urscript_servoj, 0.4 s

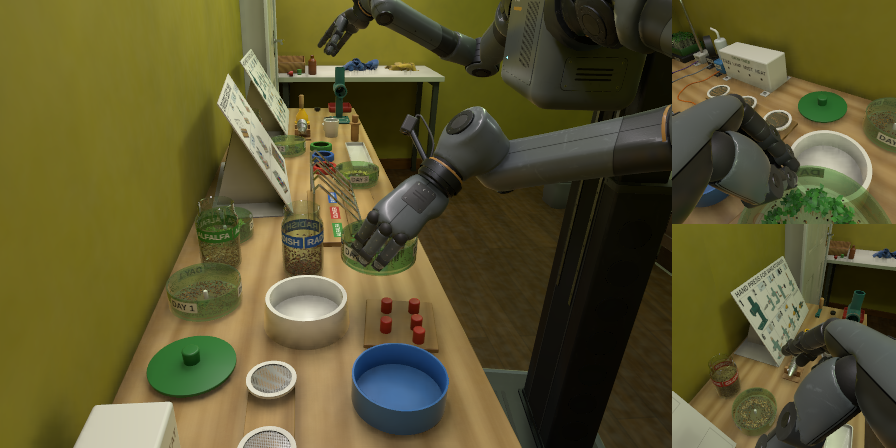R joints 0 59 6 128 21 -92 110, 538 -450 1135, 56 13 -82, 23 -97 1, 96, tips 17 -13 122, 29 106 123, 6 107 125, -18 107 121. L joints -38 76 -16 139 -10 -64 143, 397 354 933, 45 -21 -86, -43 -90 0, 0, tips 16 -41 123, 24 -52 125, 6 -52 123, -13 -48 121. Torso joints 722. Base. Camera 385 983 1273, 8 -90 -43, -100 -9 1
servoj([0.0053, 1.0221, 0.1118, 2.2306, 0.3739, -1.6044, 1.9121]) # right
rq_move(0) # right
set_thumb([0.017, -0.013, 0.122]) # right
set_index([0.029, 0.106, 0.123]) # right
set_middle([0.006, 0.107, 0.125]) # right
set_ring([-0.018, 0.107, 0.121]) # right
servoj([-0.6583, 1.3194, -0.2766, 2.4328, -0.1692, -1.1224, 2.4893]) # left
rq_move(255) # left
set_thumb([0.016, -0.041, 0.123]) # left
set_index([0.024, -0.052, 0.125]) # left
set_middle([0.006, -0.052, 0.123]) # left
set_ring([-0.013, -0.048, 0.121]) # left
set_torso([0.722])
set_base([0.000, 0.000, 0.0000])

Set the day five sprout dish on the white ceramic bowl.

servoj([0.0024, 1.0216, 0.1133, 2.2311, 0.3731, -1.6027, 1.9117]) # right
set_index([0.029, 0.106, 0.124]) # right
servoj([-0.3916, 1.3143, -0.3280, 2.2266, 0.0259, -1.0934, 2.4227]) # left
set_thumb([0.023, -0.077, 0.101]) # left
set_index([0.022, -0.028, 0.113]) # left
set_middle([0.006, -0.043, 0.119]) # left
set_ring([-0.013, -0.043, 0.119]) # left
set_base([0.000, 0.000, -0.0002])
